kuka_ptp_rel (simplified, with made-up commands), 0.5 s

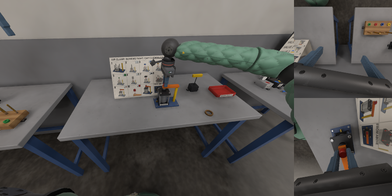R joints 98 36 -89 112 -82 93 -27, 687 -48 165, 0 0 -100, 97 23 0, 21. L joints 12 121 2 100 123 -99 10, 546 656 448, 0 0 -100, 0 100 0, 110. Torso joints 574. Base. Camera 145 13 502, 76 8 -65, 10 -99 0

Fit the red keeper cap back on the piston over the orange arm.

R: PTP_REL {A1 -0.05, A2 -0.02, A3 -0.03, A4 -0.04, A5 -0.06, A6 -0.03, A7 -0.03}
R: GRIP(60.9)
L: PTP_REL {A1 -0.05, A2 0.01, A3 0.02, A4 -0.03, A5 0.01, A6 0.01, A7 -0.01}
